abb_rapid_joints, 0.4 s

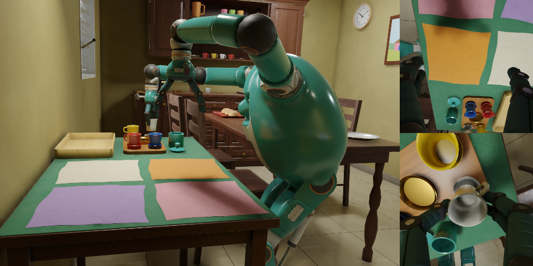R joints 99 60 -66 86 89 -92 147, 575 -211 879, 1 -1 -100, -16 -99 1, 43, tips 0 -30 145, 12 29 147, -12 31 147. L joints 116 98 -73 124 -68 93 69, 393 298 1002, 0 0 -100, 96 26 0, 126, tips 0 75 145, 12 -74 147, -12 -74 147. Torso joints 405. Base. Camera 302 1339 1105, 2 -98 -17, -100 -3 4
T_ROB_R: MoveAbsJ [98.7,59.7,-65.5,85.6,88.5,-92.3,147.2], vmax, fine, tool0;
T_ROB_R: g_MoveTo 42.7;
T_ROB_R: Set_thumb [0.0,-30.0,145.0];
T_ROB_R: Set_index [11.5,28.7,146.5];
T_ROB_R: Set_middle [-11.5,31.0,146.6];
T_ROB_L: MoveAbsJ [116.3,98.1,-73.4,124.4,-68.3,93.3,69.1], vmax, fine, tool0;
T_ROB_L: g_MoveTo 126.1;
T_ROB_L: Set_thumb [0.0,75.1,145.4];
T_ROB_L: Set_index [11.5,-74.1,146.5];
T_ROB_L: Set_middle [-11.5,-74.1,146.5];
Set_torso [405.3];
Set_base [0.0,0.0,0.0];

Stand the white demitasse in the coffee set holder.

T_ROB_R: MoveAbsJ [97.7,59.3,-65.7,85.3,87.9,-91.2,147.1], vmax, fine, tool0;
T_ROB_R: g_MoveTo 28.3;
T_ROB_R: Set_thumb [0.0,-17.3,142.0];
T_ROB_R: Set_index [11.5,20.4,145.0];
T_ROB_R: Set_middle [-11.5,19.4,144.3];
Set_base [0.0,0.1,0.0];
